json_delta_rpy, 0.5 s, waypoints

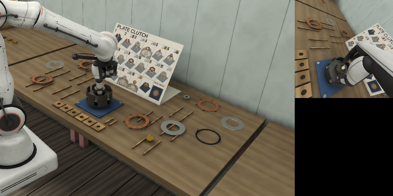R 497 36 95, 1 1 -100, 63 78 2, 29, tips 20 32 176, 22 101 178, 9 64 89, -14 61 80, -31 59 73. Base. Camera -289 -957 802, 64 57 -51, 70 -71 7

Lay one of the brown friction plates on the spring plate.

{"arm": {"position": {"x": 2.6, "y": -13.8, "z": 31.4}, "rotation": {"roll": 0.4, "pitch": 0.6, "yaw": -2.5}, "grip": 0.31, "thumb": {"thumb_x": 0.9, "thumb_y": -11.9, "thumb_z": 0.0}, "index": {"index_x": -0.5, "index_y": 12.4, "index_z": 0.0}, "middle": {"middle_x": 0.0, "middle_y": -2.5, "middle_z": 14.1}, "ring": {"ring_x": 0.1, "ring_y": -3.3, "ring_z": 11.5}, "little": {"little_x": 0.8, "little_y": -2.9, "little_z": 7.6}}, "base": {"forward": 0.0, "left": 0.1, "turn_left": 0.0}}
